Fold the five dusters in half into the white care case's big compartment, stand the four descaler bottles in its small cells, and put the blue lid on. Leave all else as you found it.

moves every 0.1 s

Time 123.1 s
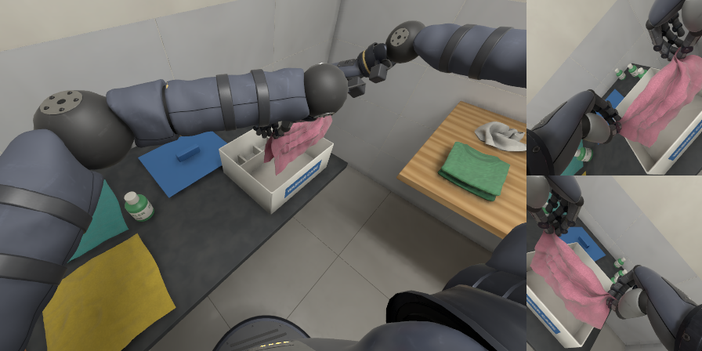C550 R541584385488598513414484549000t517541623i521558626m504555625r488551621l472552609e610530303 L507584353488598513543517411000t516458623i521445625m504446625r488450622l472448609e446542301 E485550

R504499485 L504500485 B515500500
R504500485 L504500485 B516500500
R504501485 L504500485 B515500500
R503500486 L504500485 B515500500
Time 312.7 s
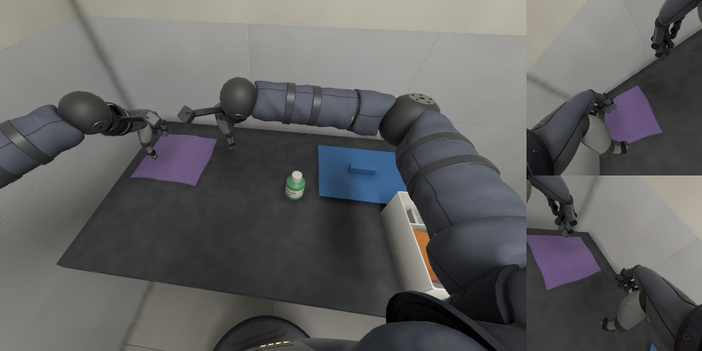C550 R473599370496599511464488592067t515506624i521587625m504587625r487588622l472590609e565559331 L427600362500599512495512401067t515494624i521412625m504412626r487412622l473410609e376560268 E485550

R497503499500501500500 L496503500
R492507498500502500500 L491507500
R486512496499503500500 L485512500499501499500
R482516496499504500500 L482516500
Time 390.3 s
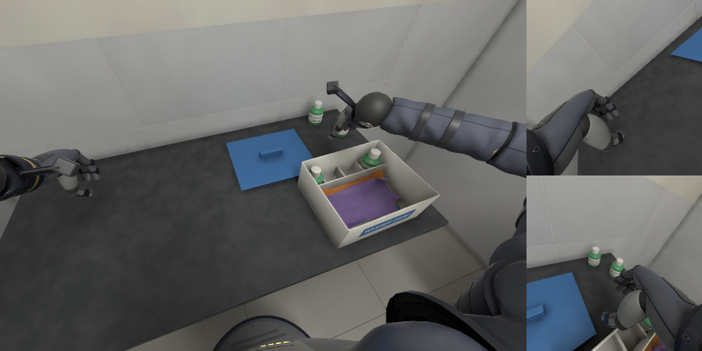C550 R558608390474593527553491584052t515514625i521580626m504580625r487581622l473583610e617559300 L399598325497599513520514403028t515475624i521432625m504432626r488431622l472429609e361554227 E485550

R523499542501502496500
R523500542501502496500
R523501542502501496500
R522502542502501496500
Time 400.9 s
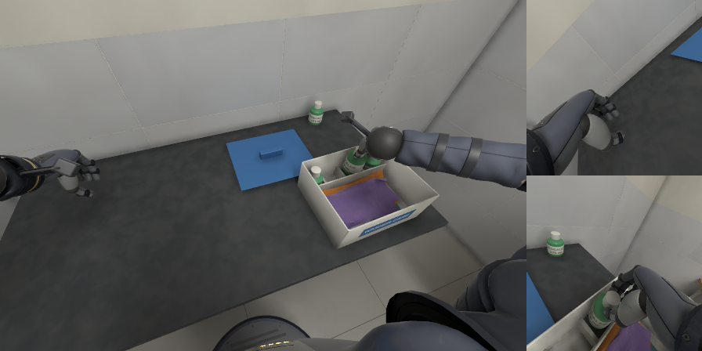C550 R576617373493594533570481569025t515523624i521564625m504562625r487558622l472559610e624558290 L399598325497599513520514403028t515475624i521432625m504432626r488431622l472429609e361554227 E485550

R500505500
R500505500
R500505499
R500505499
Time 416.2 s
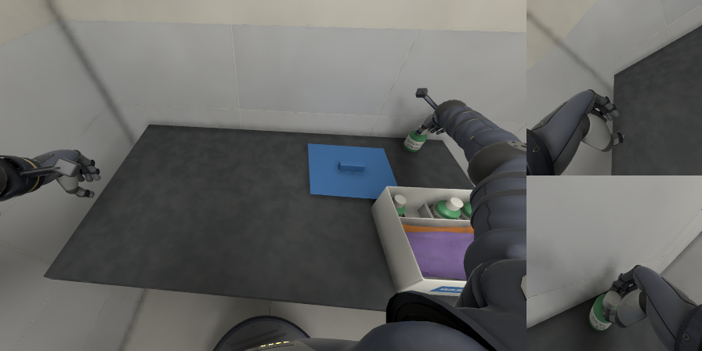C550 R652628414500594535584481551030t515521624i521565626m504565625r488568621l472567609e604569311 L399599325497599513520513403028t515475624i521432625m504432626r488431622l472429609e361554227 E485550

Rm500495500r500496500l500495500
Rm500495500r500496500l500495500
Rt500506499i500494499m500499499r500491500l500495500
Rt500512498i500491498m500498498
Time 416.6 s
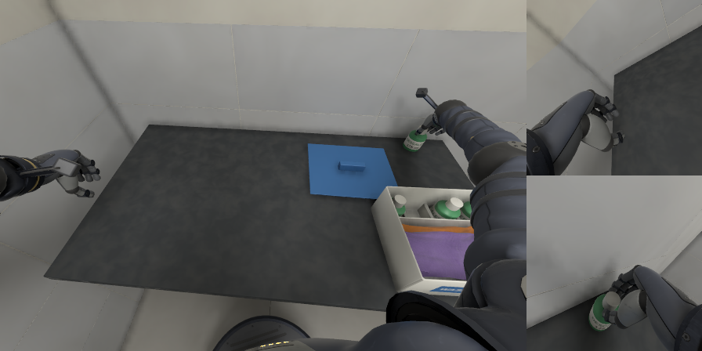C550 R652628414500594535584481551028t515520624i521564626m504562626r488562621l472561609e604569311 L399599325497599513520513403028t515475624i521432625m504432626r488431622l472429609e361554227 E485550

Rt500511498i500492498
R500500500t501512498m500497499
Rt501513498i500491498
Rt501514497i500491497m500496499
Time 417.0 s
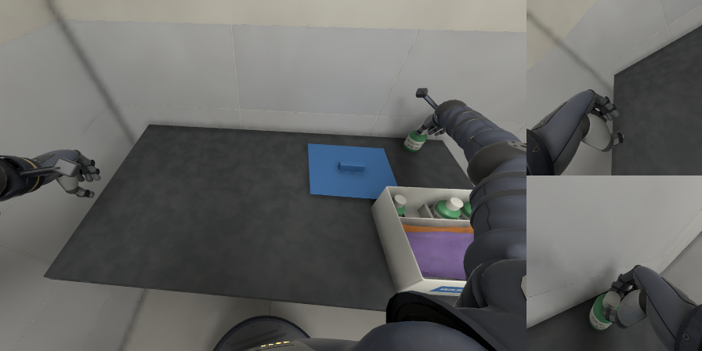C550 R652628414500594535584481551026t515522624i521563626m504563625r488557621l472559609e604569311 L399599325497599513520514403028t515475624i521432625m504432626r488431622l472429609e361554227 E485550

Rt501515497i499489497m501494498r500499500l500498500
Ri499488497
hold
R500498500
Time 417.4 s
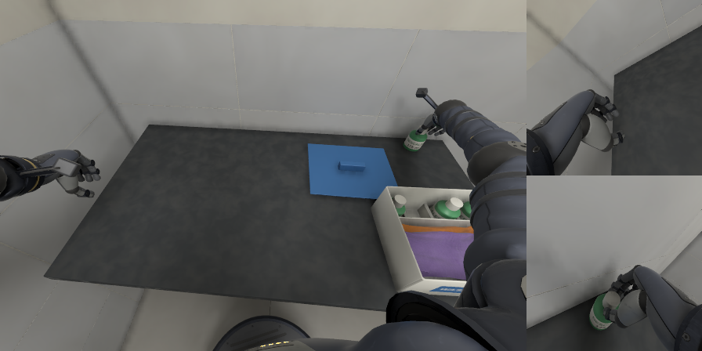C550 R652628414500594535584481551025t515523624i521563626m504562625r488556621l472557609e604569311 L399599325497599513520514403028t515475624i521432625m504432626r488431622l472429609e361554227 E485550

R500493499
R500485498
R500477496t502518496i499488496
R498470493t502520495i499487495
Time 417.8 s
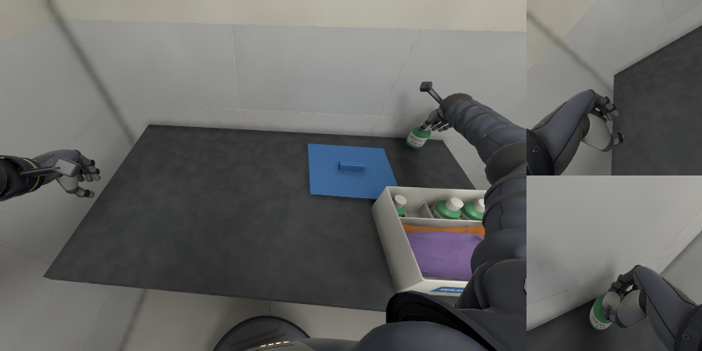C550 R652621413500594535584481551025t515522624i521562626m504562625r488556621l472557609e608567308 L399599325497599513520513403028t515475624i521432625m504432626r488431622l472429609e361554227 E485550

R495466489t503522494i499486495m500494498e524479480
R492465484500501500500
R490467480
R488470477
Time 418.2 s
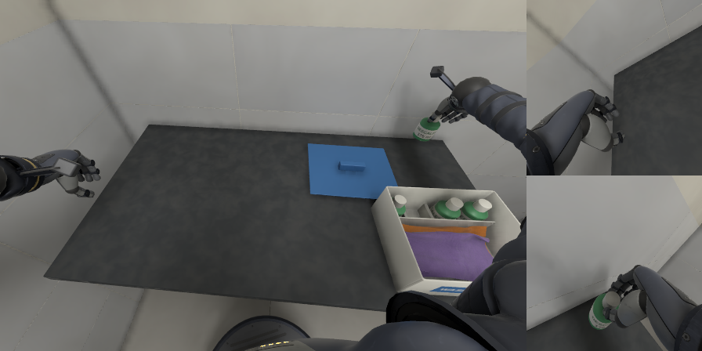C550 R648607406501594535584480550024t515523624i521562626m504562625r488556621l472557609e618559298 L399599325497599513520513403028t515475624i521432625m504432626r488431622l472429609e361554227 E485550

R486473475
R484478472499501500500
R482483470
R482487468500501500500
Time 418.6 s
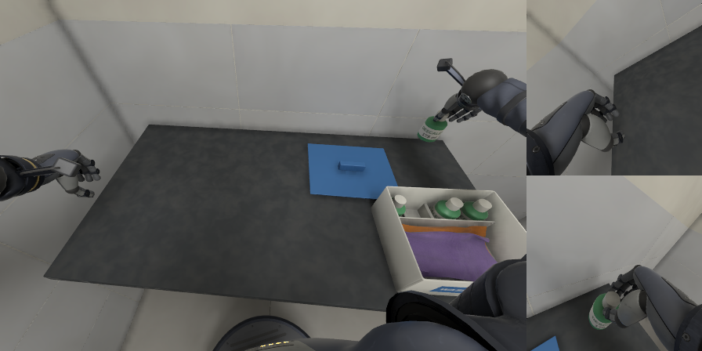C550 R642599394502594534585480549024t516523624i521563626m504562625r488556621l472557609e626554286 L399599325497599513520513403028t515475624i521432625m504432626r488431622l472429609e361554227 E485550

R481490466500502501500
R481492466
R481494467499501501500
R482495469500502500500
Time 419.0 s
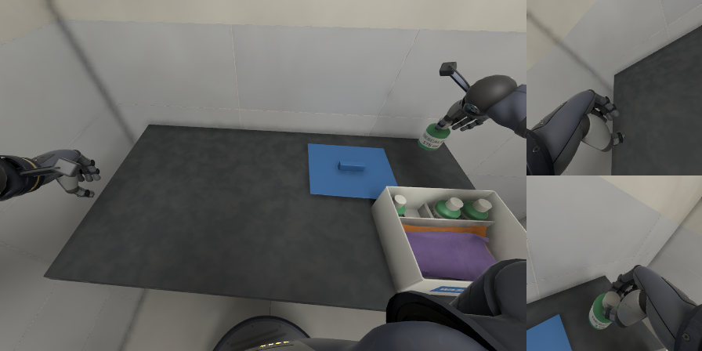C550 R634596380502594534586481547024t516523624i521563626m504562625r488556621l472557609e631551274 L399599325497599513520513403028t515475624i521432625m504432626r488431622l472429609e361554227 E485550

R484497473
R487499479
R491499485499501501500
R495499491
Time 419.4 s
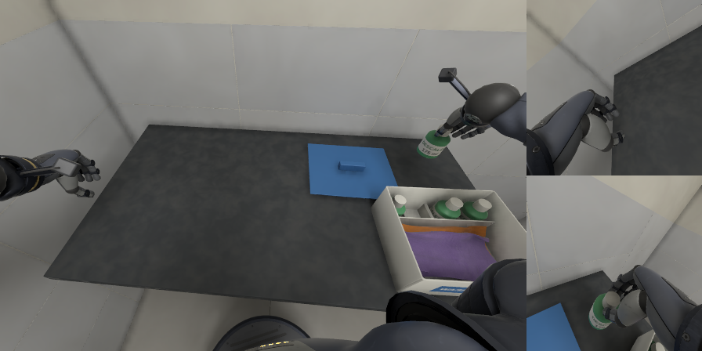C550 R629595372503594535587481545024t516523624i521563626m504562625r488556621l472557609e633550267 L399599325497599513520513403028t515475624i521432625m504432626r488431622l472429609e361554227 E485550

R498499496
hold
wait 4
R499499500
hold
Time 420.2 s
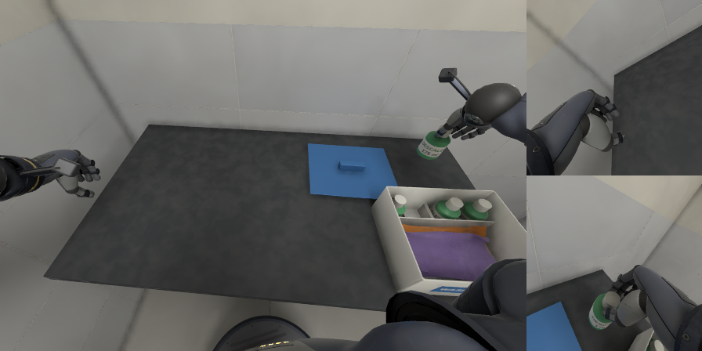C550 R629595371503594534587481545024t516523624i521563626m504562625r488556621l472557609e633550267 L399599325497599513520513403028t515475624i521432625m504432626r488431622l472429609e361554227 E485550

R499499500
hold
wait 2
R498499500
R498499501 L500500500 B500500498
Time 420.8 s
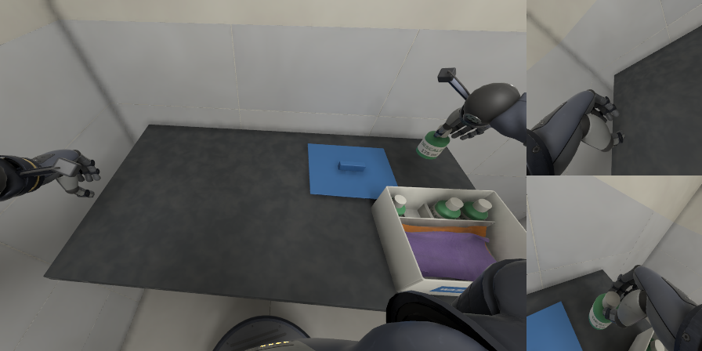C550 R628595371502594534587481545024t516523624i521563626m504562625r488556621l472557609e633550267 L399599325497599513520513403028t515475624i521432625m504432626r488431622l472429609e361554227 E485550

R497499502500499500500 L501500501 B500500496
R498499502 L503500503500501500500 B500500494
R497499502 L503500503 B500500492
R495499503500499500500 L503500503500501500500 B500500491
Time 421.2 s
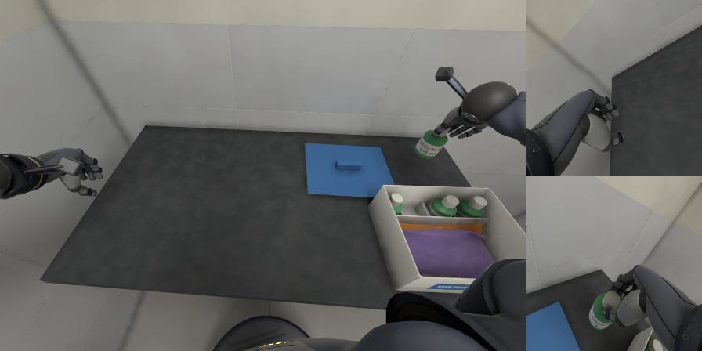C550 R627595372502594534587481546024t516523624i521563626m504562625r488556621l472557609e632550268 L400599326498599513519513403028t515475624i521432625m504432626r488431622l472429609e361554227 E485550

R493499505 L503500502 B500500490
R490499507500498500500 L502500502 B500500488
R489499508500498499500 L502500502500501500500 B500500487
R488500509500498499500 L502500502 B500500485
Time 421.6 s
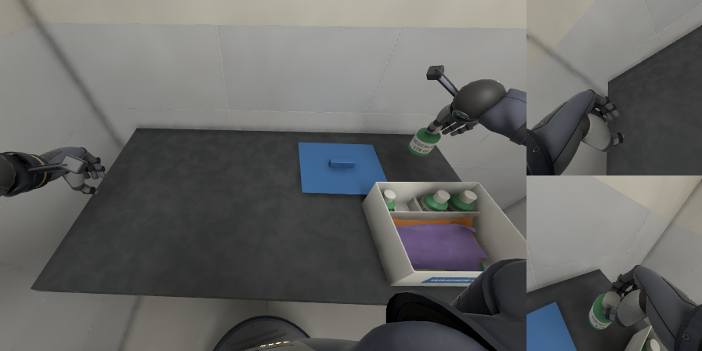C550 R623595376502594534585481548024t516523624i521563626m504562625r488556621l472557609e631551272 L402599327498599513518513403028t515475624i521432625m504432626r488431622l472429609e361554229 E485550

R486500511500497500500 L502499502 B500500484
R485499511500497501500 L502499502 B500500483
R483498512500497500500 L502500502500501500500 B500500482
R481498513501497500500 L502500501 B500500481
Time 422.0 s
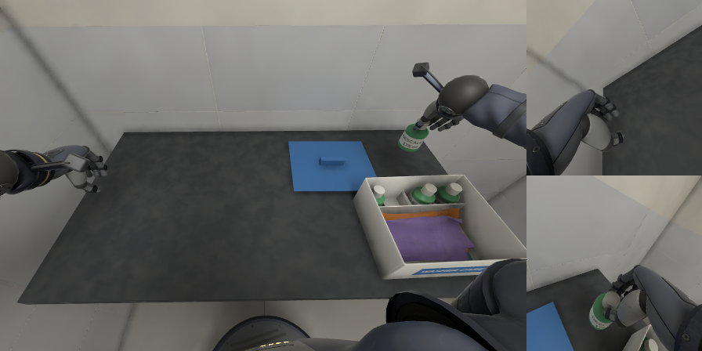C550 R616595381500594534583481552024t516523624i521563626m504562625r488556621l472557609e629552278 L402599328498599513517513402028t515475624i521432625m504432626r488431622l472429609e361554230 E485550

R479499513501496500500 L502500501 B500500480
R478500514500496500500 L502500501 B500500479
R477499514500496500500 L502500502 B500500478
R476499515500496500500 L502500502500501500500 B500500477
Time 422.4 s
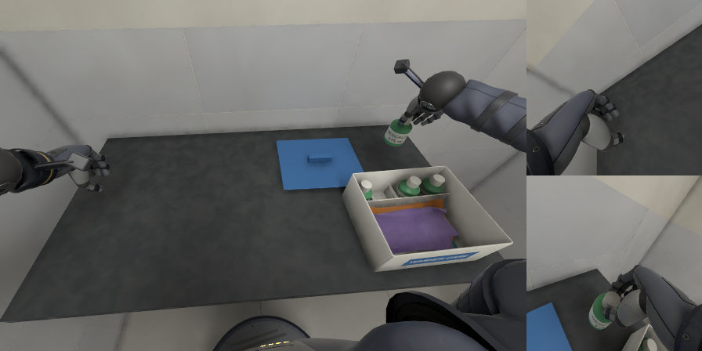C550 R606595387498594534580481557024t516523624i521563626m504562625r488556621l472557609e626554285 L403599329498599513517513402028t515475624i521432625m504432626r488431622l472429609e361555231 E485550

R475499515500496500500 L502500501 B500500476
R473499515500496500500e490500520 B500500476
R472499515500495500500 L501500500 B500500476
R471498515501495500500 B500500475
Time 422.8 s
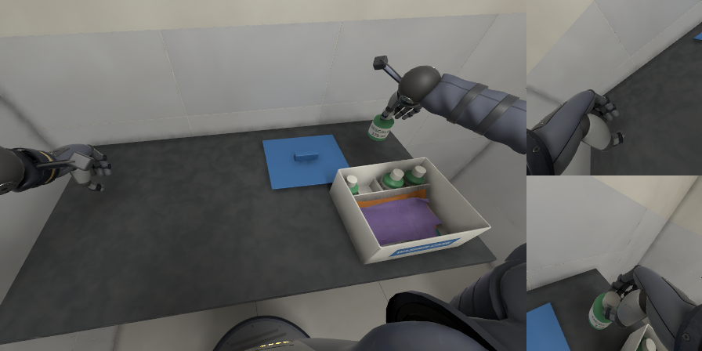C550 R595595394496594534576481562024t516523624i521563626m504562625r488556621l472557609e622555293 L404599329498599513516513402028t515475624i521432625m504432626r488431622l472429609e362555231 E485550

R471499514500495500500t504522495i499485495m500495499 L500500500 B500500475
R470499514500495500500 B500500475
R469499514500495500500 B500500475
R469499514500495500500 L500500500 B500500475
